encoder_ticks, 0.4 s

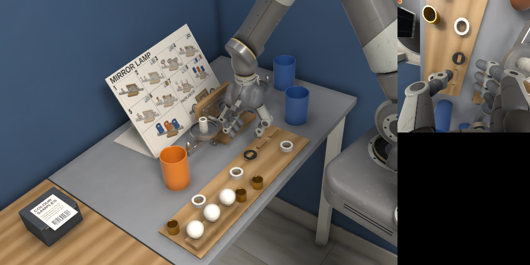R joints -5 26 -1 121 -9 37 -25, 512 35 103, 1 -1 -100, 94 35 0, 49, tips 0 -37 176, 30 35 178, 0 35 178, -30 35 178. Torso joints 814. Base. Camera -240 796 948, 62 -48 -62, -66 -74 -9
1987,2347,2038,3426,1940,2475,1759,49,0,-37,176,30,35,178,0,35,178,-30,35,178,814,0,0,2048

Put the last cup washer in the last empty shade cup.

1944,2376,2012,3468,1989,2393,1908,49,0,-36,176,30,34,178,0,35,178,-30,35,178,814,0,0,2048
